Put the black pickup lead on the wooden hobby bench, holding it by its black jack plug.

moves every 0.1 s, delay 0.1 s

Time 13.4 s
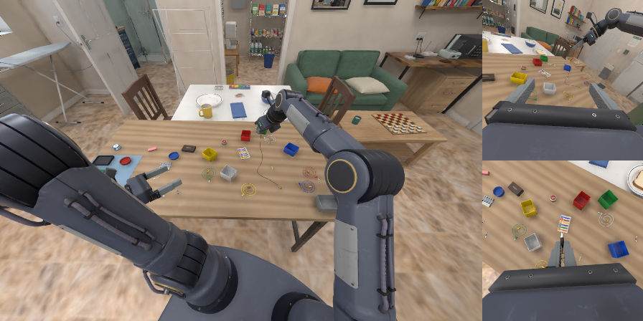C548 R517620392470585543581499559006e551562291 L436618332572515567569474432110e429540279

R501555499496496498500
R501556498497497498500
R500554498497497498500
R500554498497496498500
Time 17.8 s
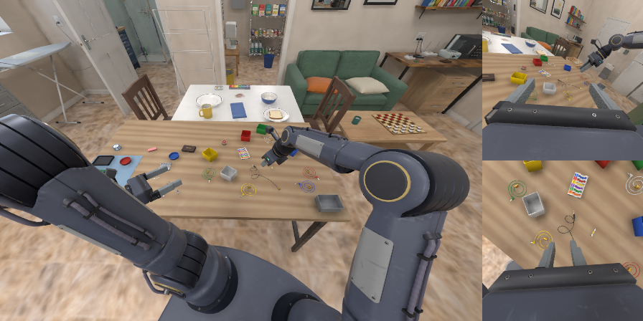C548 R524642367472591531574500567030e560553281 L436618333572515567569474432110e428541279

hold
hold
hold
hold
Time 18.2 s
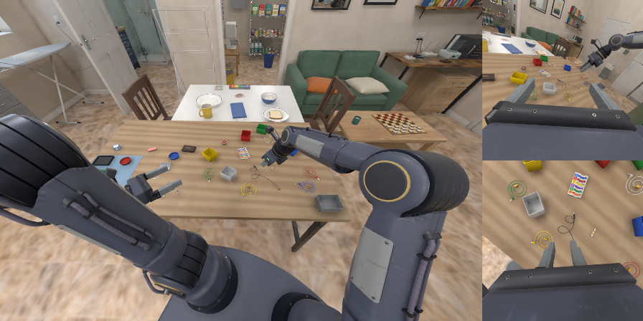C548 R524642367472591531574500567030e560553281 L436618333572515567569474432110e428541279

hold
hold
hold
hold
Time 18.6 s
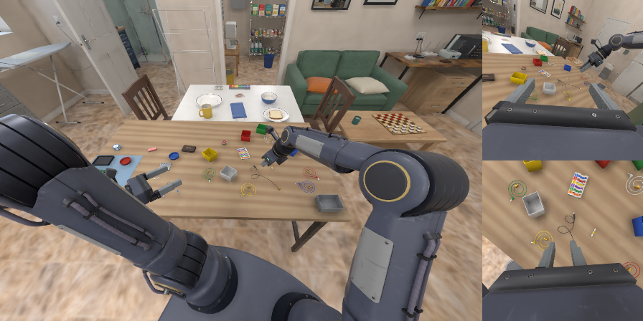C548 R524642367472591531574500567030e560553281 L436618333572515567569474432110e428541279

hold
hold
hold
hold
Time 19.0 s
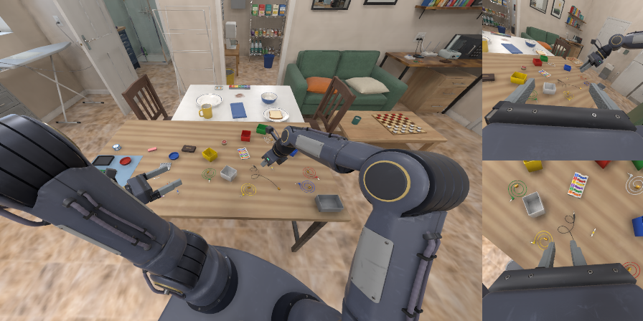C548 R524642367472591531574500567030e560553281 L436618333572515567569474432110e428541279

hold
hold
hold
hold
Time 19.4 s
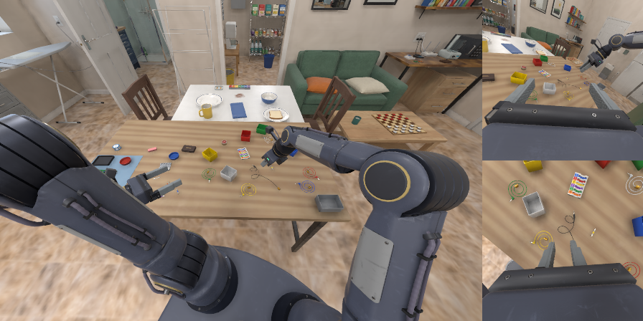C548 R524642367472591531574500567030e560553281 L436618333572515567569474432110e428541279

done
